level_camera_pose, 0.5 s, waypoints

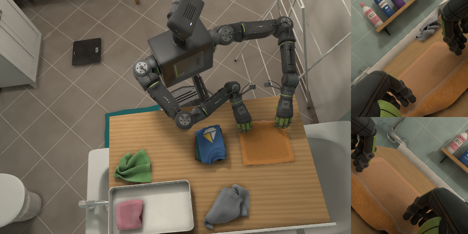R 218 1369 491, 12 94 -32, 33 -34 -88, 26, tips 15 28 125, 22 69 127, 4 70 126, -14 72 124, -31 73 112. L 376 1368 506, -7 94 -33, 19 33 92, 28, tips 15 -27 124, 22 -70 127, 5 -71 126, -14 -73 124, -30 -74 111. Base. Camera 2248, -10 92 38, 99 11 0
R554842373512594468533466412026t500500500i500500500m500500500r500500500l500500500 L594842376493594467519533592028t500500500i500500500m500500500r500500500l500500500 B500500500

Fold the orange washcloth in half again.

R554842373513594468533466412057t500483500i499514498m500513499r502511497l503512498 L594842376493594466519534592056t500516501i499488498m498488499r501491498l502489498
